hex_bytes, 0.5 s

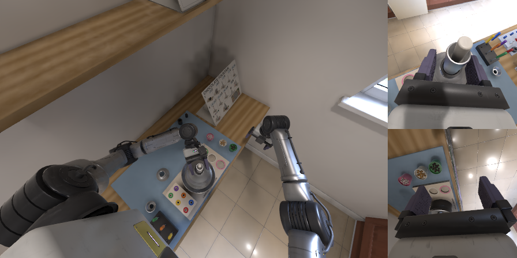R 335 632 266, 0 100 0, 77 0 -64, 94. L 24 589 111, 27 45 -85, -95 0 -30, 58. Base. Camera 1663, 0 88 47, 100 0 0

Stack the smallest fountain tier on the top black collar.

8008008008008008000007E381062E800800800613800800800
